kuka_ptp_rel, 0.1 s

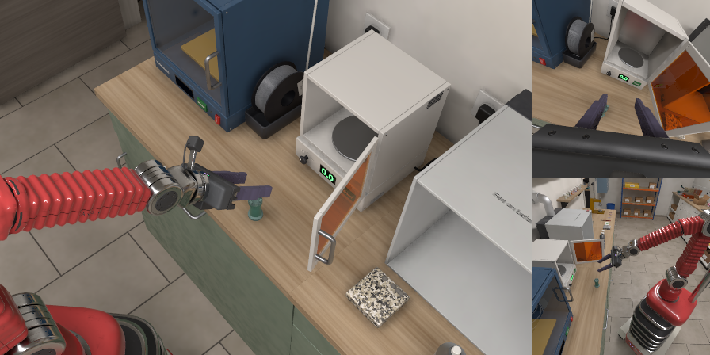R joints 49 -10 133 -2 6 -16, 375 -408 181, 51 -59 -63, -59 -77 24, 64. Camera -357 -491 1228, 58 4 -81, 8 -100 0

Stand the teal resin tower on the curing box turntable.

PTP_REL {A1 -1.10, A2 2.13, A3 2.62, A4 2.15, A5 -7.31, A6 1.71}
